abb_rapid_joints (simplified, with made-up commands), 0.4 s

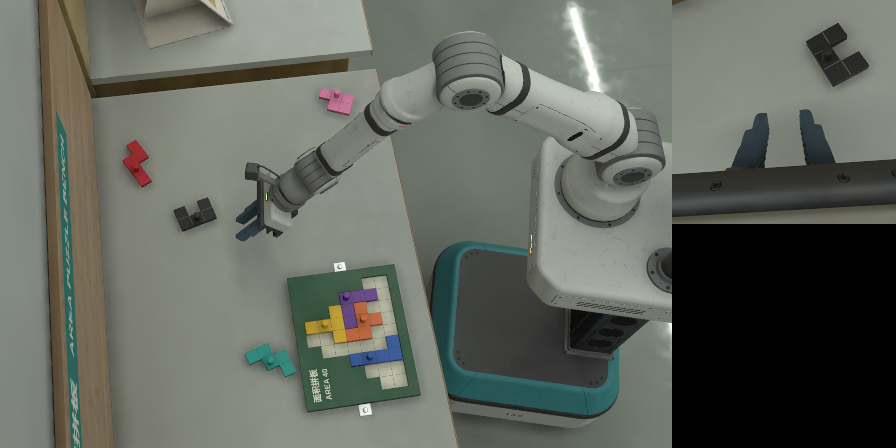R joints -10 49 102 142 12 43, 720 146 73, 59 24 -77, 17 -97 -17, 28. Torso joints 588. Base. Camera 540 853 1676, 0 -42 -91, -99 -13 6
MoveAbsJ [-9.9,48.9,102.4,142.3,12.4,42.9], v10, fine, tool0;
g_MoveTo 28.4;
Set_torso [587.9];
Set_base [0.0,0.0,0.0];

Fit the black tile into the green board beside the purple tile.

MoveAbsJ [-4.3,54.6,98.6,147.2,27.0,22.3], v150, fine, tool0;
Set_base [0.1,0.0,0.0];
